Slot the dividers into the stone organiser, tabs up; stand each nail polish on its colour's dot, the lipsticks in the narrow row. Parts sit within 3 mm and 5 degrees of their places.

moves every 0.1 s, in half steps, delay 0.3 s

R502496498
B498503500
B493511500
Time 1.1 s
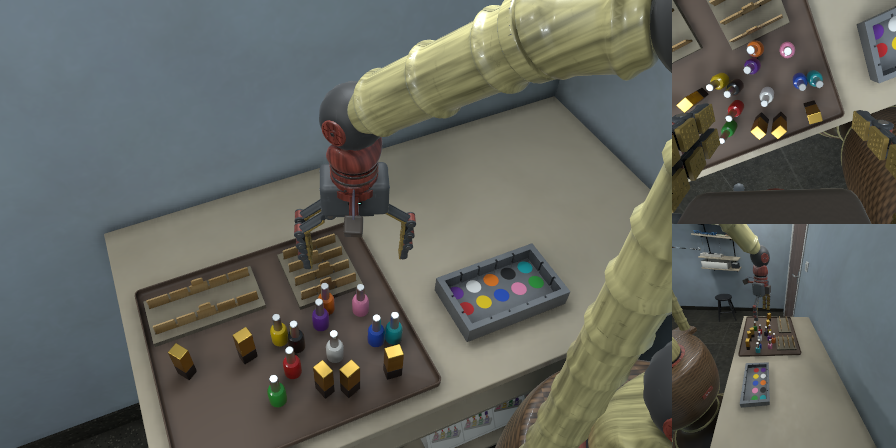C549 R500690398500600500600500501132e567559348

B488520500
R495498493 B484525499
B484525499
B487520500
hold
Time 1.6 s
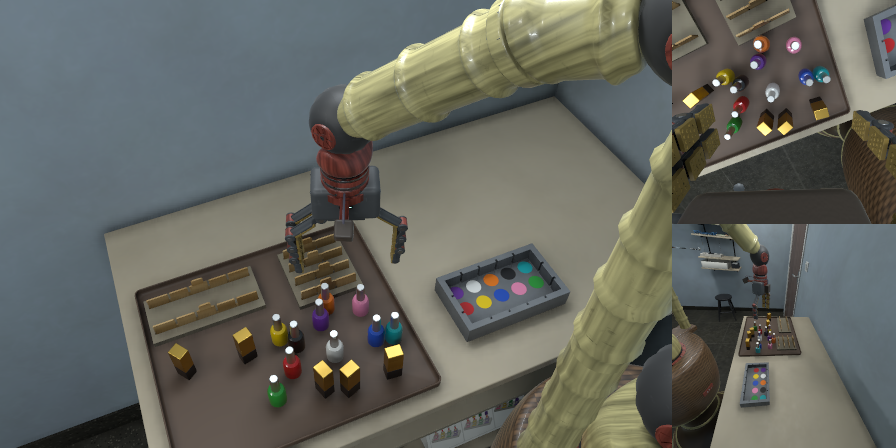C549 R496690395500600499600500501132e563559345

hold
hold
hold
hold
hold
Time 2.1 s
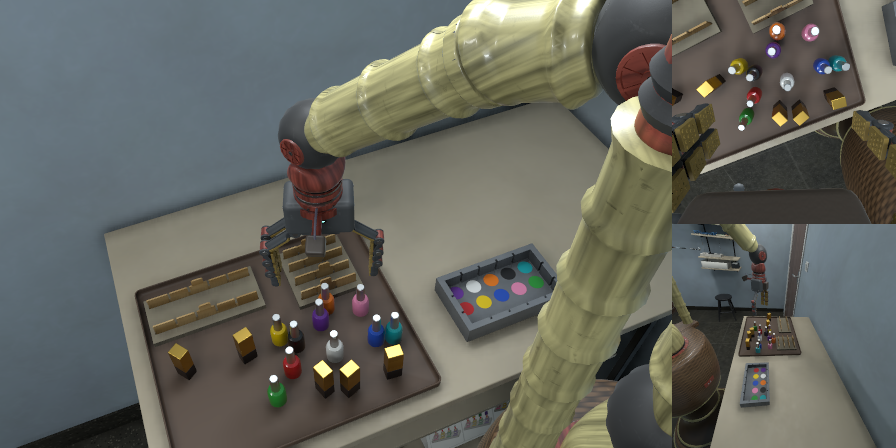C549 R489690391500600500600500501132e556559340

hold
hold
hold
R487496503500506500460
R465498509500514500460
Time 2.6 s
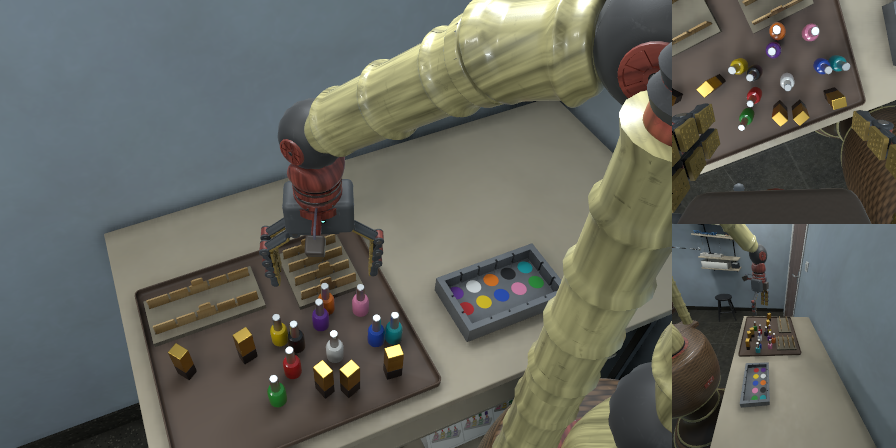C549 R489690391501600500600499501132e555559340

R433498518500530500460
R412500526500546500500
R399498531502560500500
R397498530502566502500
R399498531503570503460
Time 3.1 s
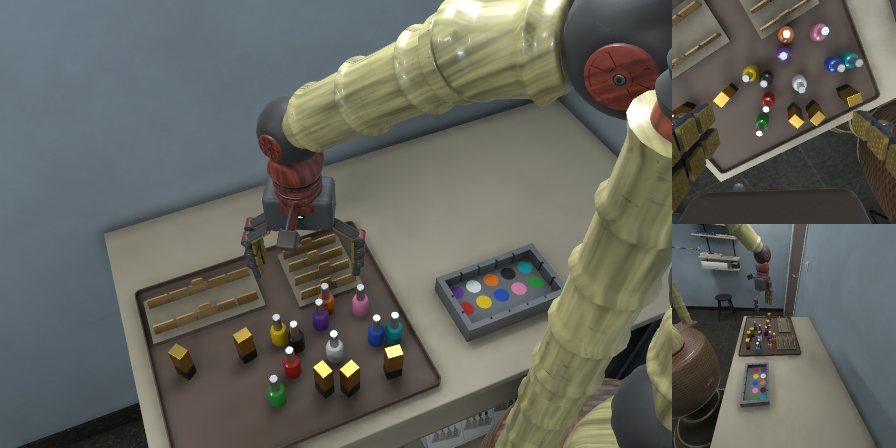C549 R480690394501600499599499486132e550561343

R403502530503572505460
R404516528502570502460
R405530530502566502460
R412554528502556502460
R425574522501544504460
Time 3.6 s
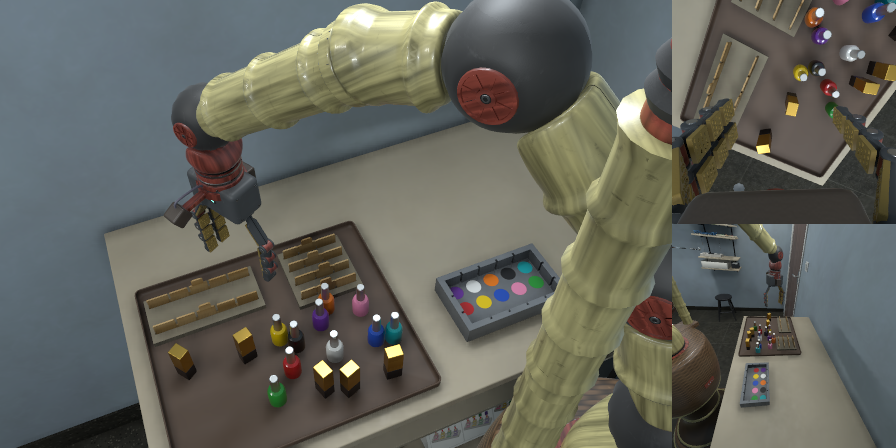C549 R454691402501600500574499433097e532571352

R443590516501530504460
R461598512502520502460
R476602507503512503461
R487600503
R496580499501502504500
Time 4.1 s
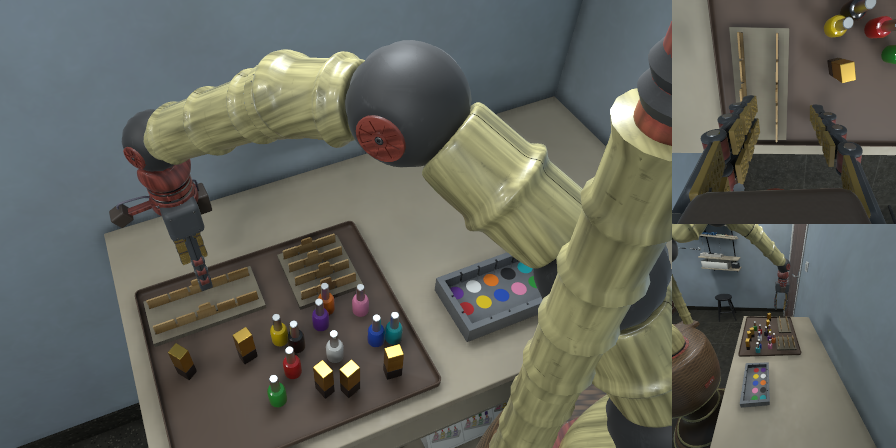C549 R434709408501600499541499409051e514587360

R502554498
R502522498
hold
hold
hold
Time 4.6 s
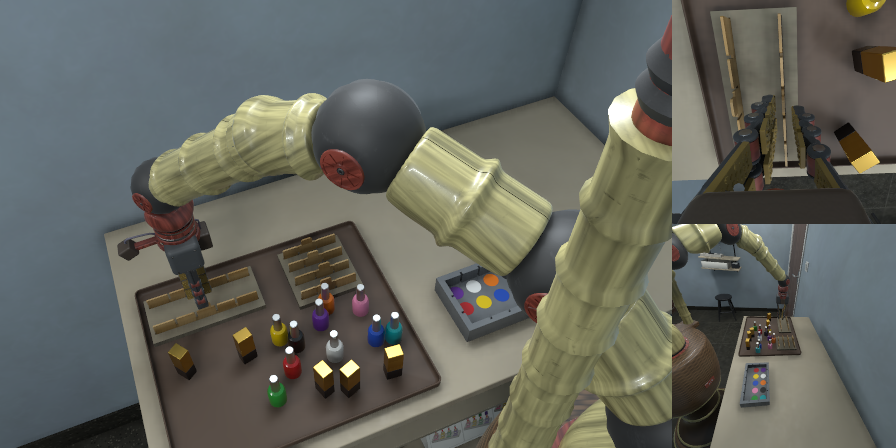C549 R430729409500600500537500407016e505601365

hold
hold
hold
R505494497
R505492497
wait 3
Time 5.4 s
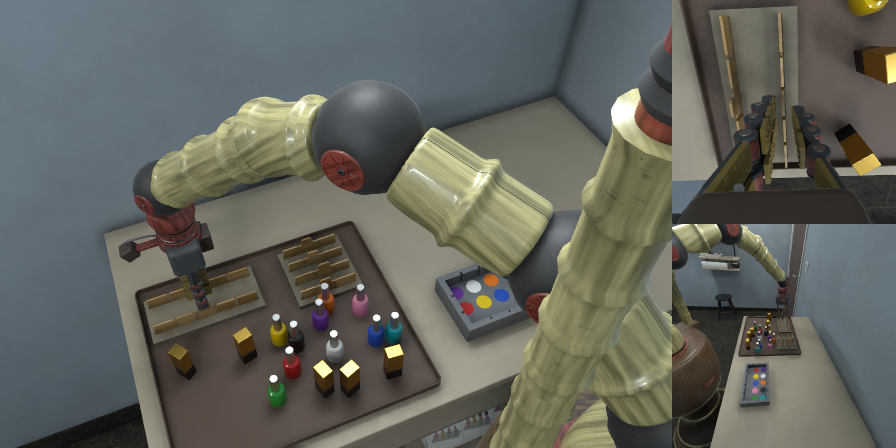C549 R430729409500600500537500407016e505601365

R504510501500500498500
R504524501
R504532501
R502526500500500500500
R502512498
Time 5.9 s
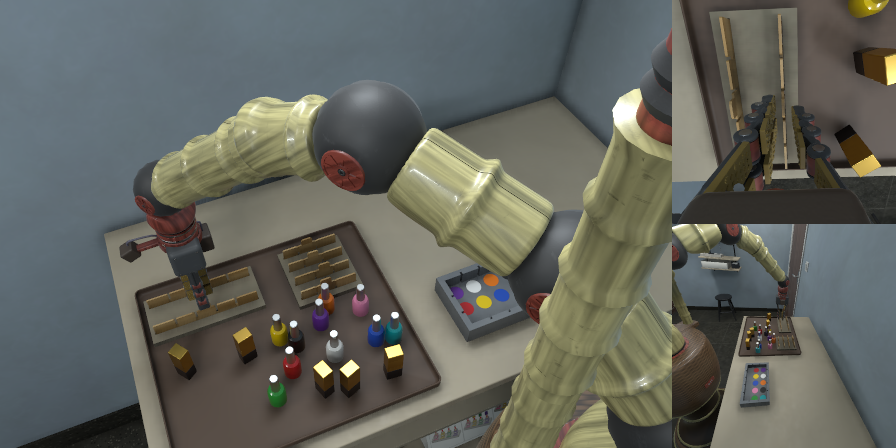C549 R431730409501600500537500407016e505601365

hold
hold
R502496498500500500484
hold
hold
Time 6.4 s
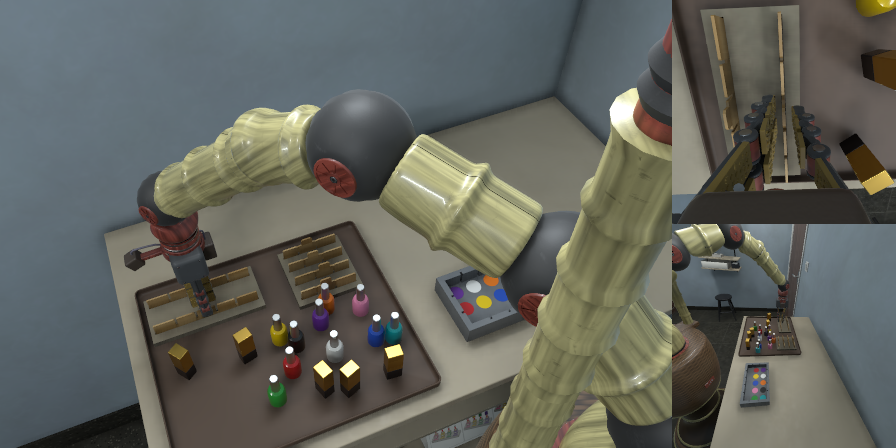C549 R431735410501600500537499407016e503604366

hold
hold
hold
hold
hold
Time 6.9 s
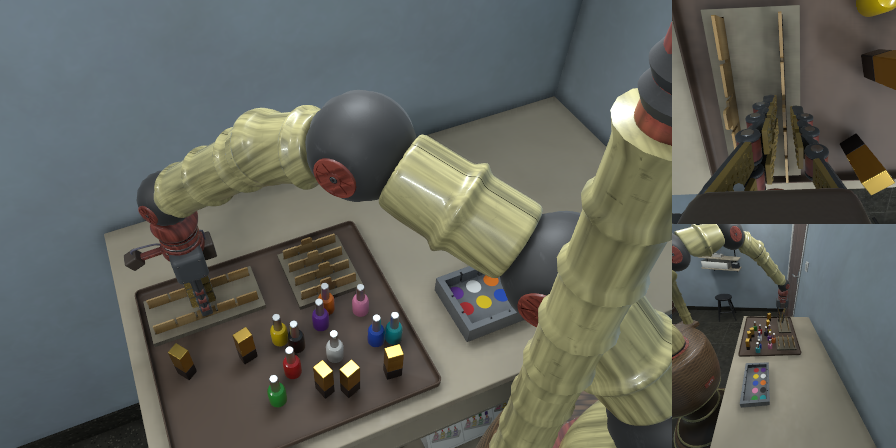C549 R431736410501600500537499407011e503605366

hold
hold
hold
R502488498
R502478498
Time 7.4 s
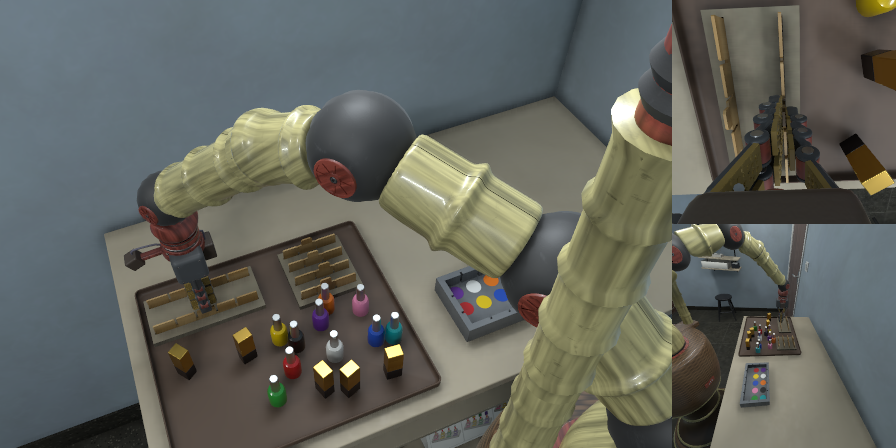C549 R431736410501600500537499407002e503605366

R502460498
R505446497
R516426500
R534414501
R562418506
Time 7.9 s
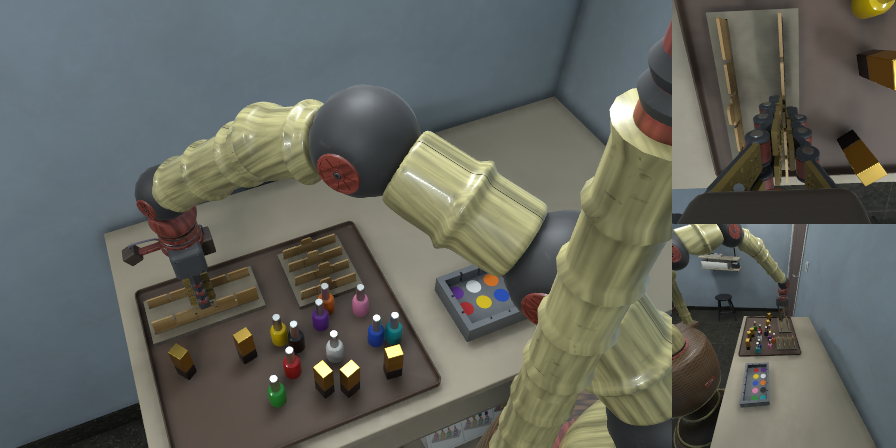C549 R431731410501600500537499407002e504603366

R587434507
R605458507
R610470510
R613482509
R613490509
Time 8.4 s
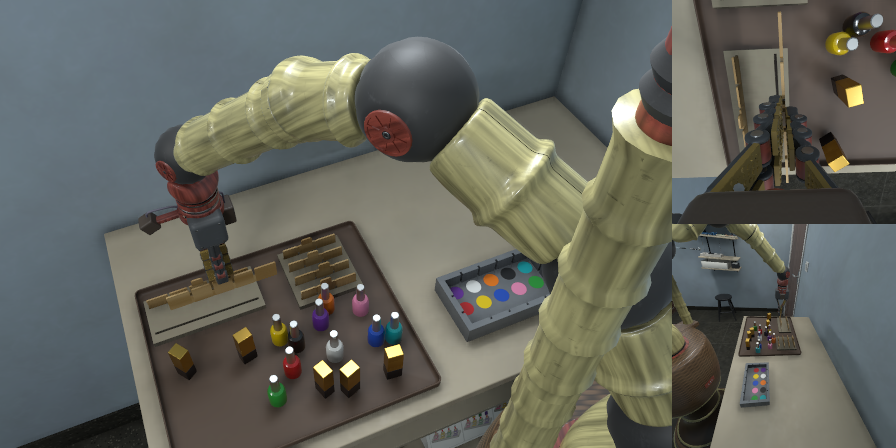C549 R445714411500600500537500407002e516588363

R615494509
R615496509
R615494509
R615496509
R615496509
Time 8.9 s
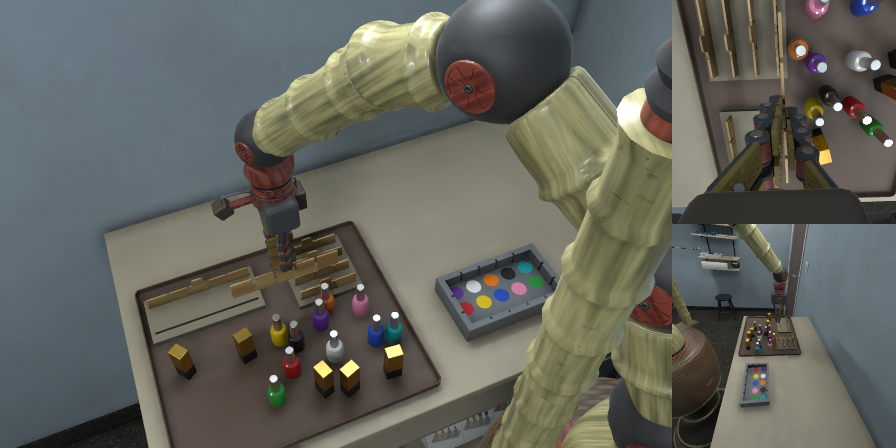C549 R473711414500600500537500407002e532576361

R615498509
R615498509
R614496511
R615496509
R615496509
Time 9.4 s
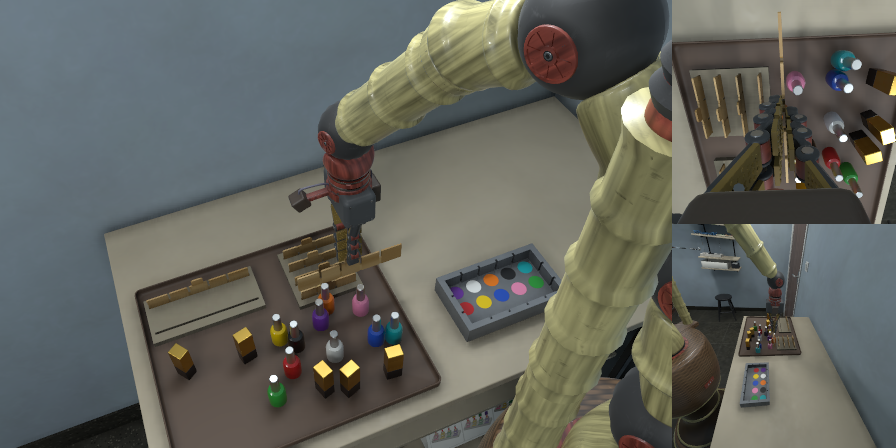C549 R501711417500600500537500407002e548570360

R615498509
R614498511
R614500511
R615504509
R613510509
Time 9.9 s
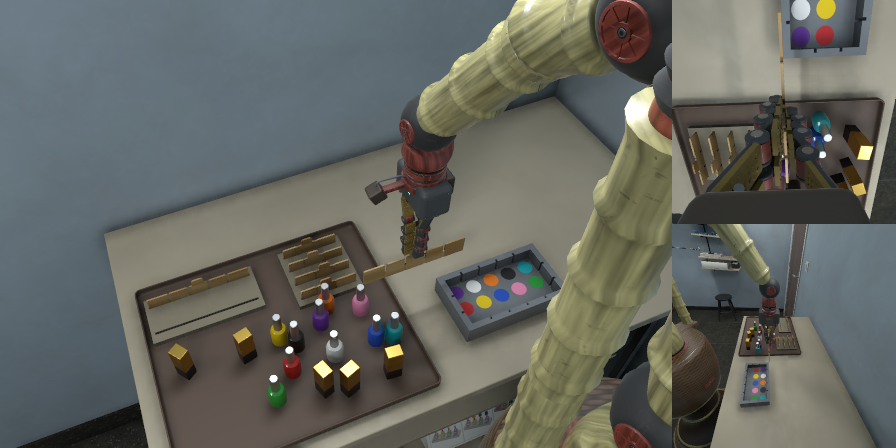C549 R529711420500600499537500407002e561565358

R611518508
R604532511
R592544508e525518544
R563546504e514520546
R530538503e504520536
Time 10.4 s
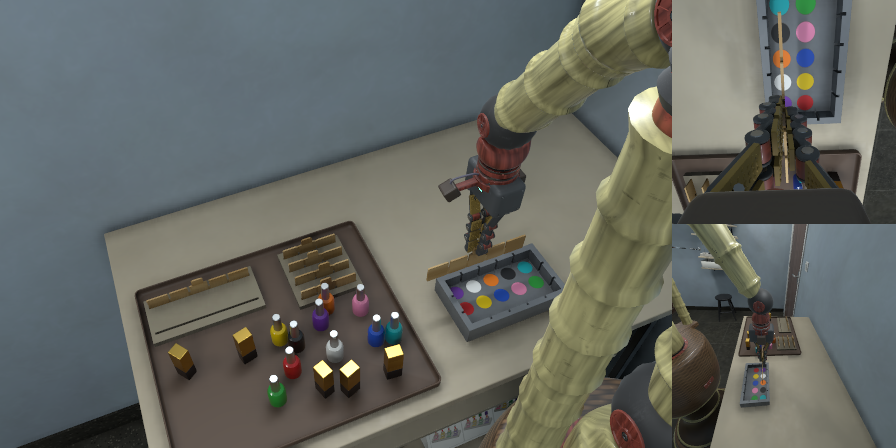C549 R557714422500600499537500407002e572564359

R509522498e497516522
R503508497e497508512
Re499502506
hold
hold
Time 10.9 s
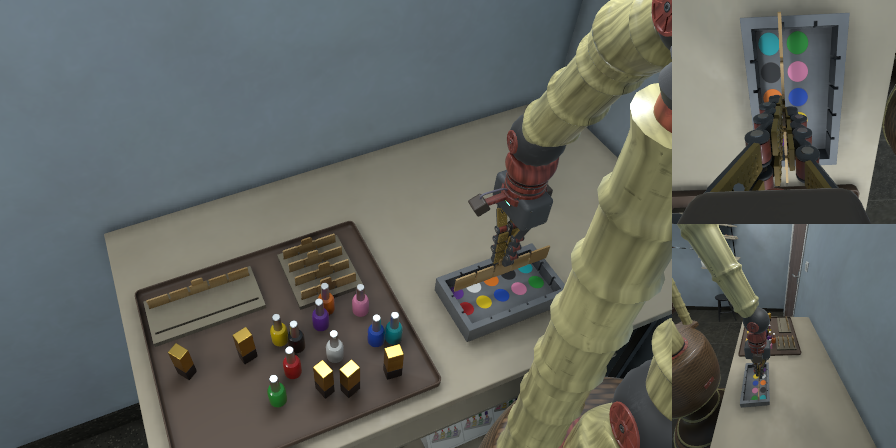C549 R568724423501600499537499407002e576568367

hold
R497502495502500500500
R496508491502500502500
R498510489502500502500
R501506494
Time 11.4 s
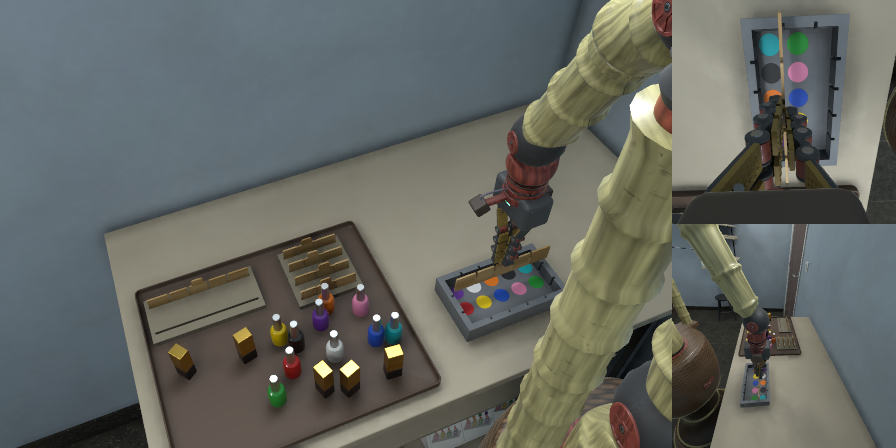C549 R568724424501600500537499407002e576568367

R500504498
hold
R500500500
R502498500
R501498504
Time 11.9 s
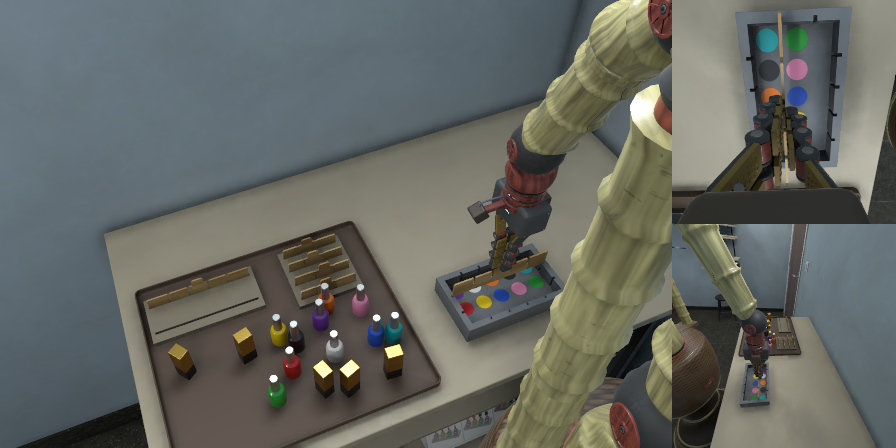C549 R567727422500600501537501407002e576569367

R501498504
R500500500
R500500492
R502502490
R506502491
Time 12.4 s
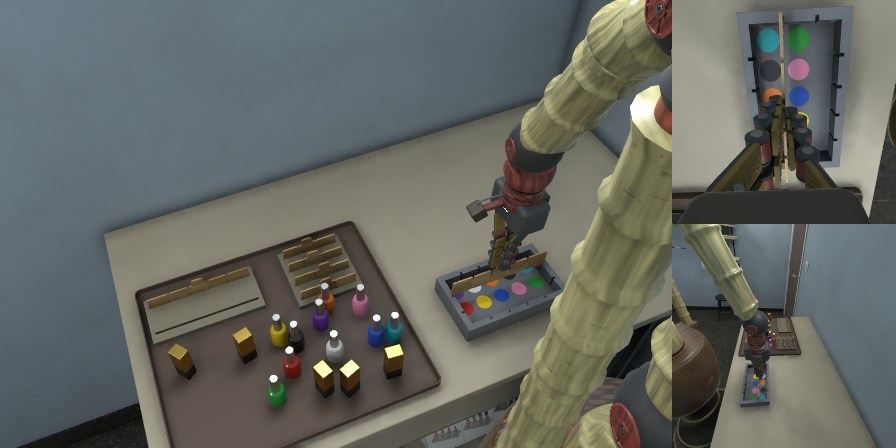C549 R567727423500600500537500407002e576570368

R505502495
R502504498
hold
hold
hold
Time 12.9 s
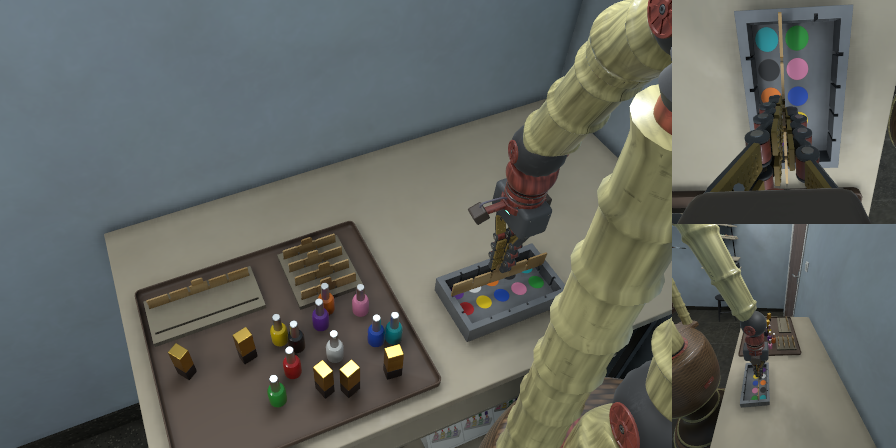C549 R567727422499600501537501407002e576569368

R503494497
R503490497
R502486498500500498500
R502488498
R502490498
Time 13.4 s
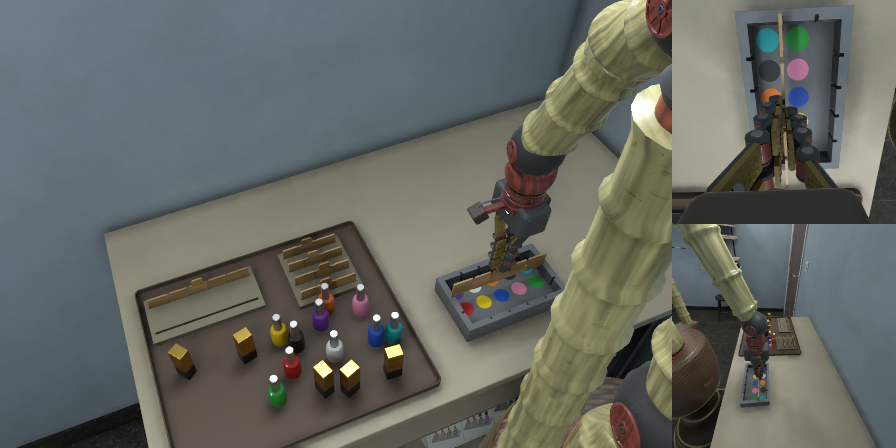C549 R567727423500600501537501407002e576570368

hold
hold
hold
R500500498502500498500
R501502496
R501504496502500498500
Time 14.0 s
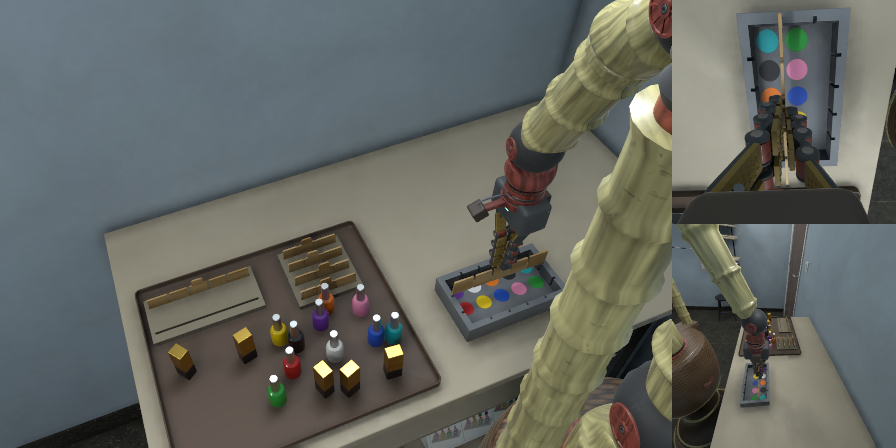C549 R567726423500600501537500407002e576569367

hold
hold
R502498502
R501498504
R501500504
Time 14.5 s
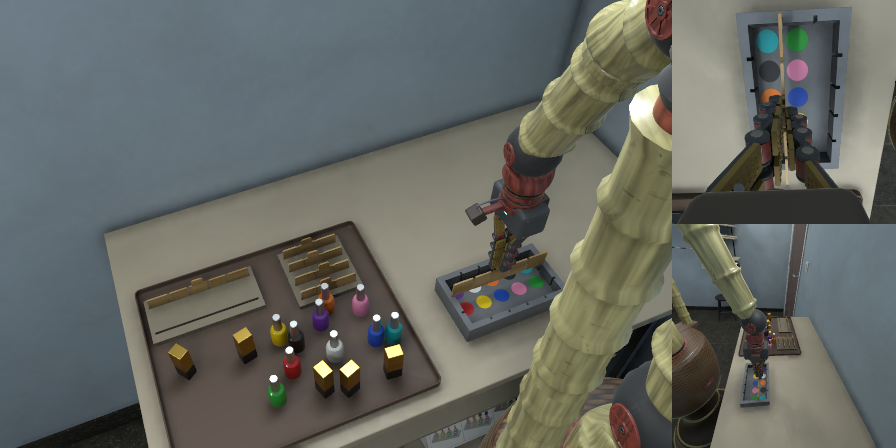C549 R567727422502600502537501407002e575569367

R500500498
R500500492
R503500488
R506502491
R505502497
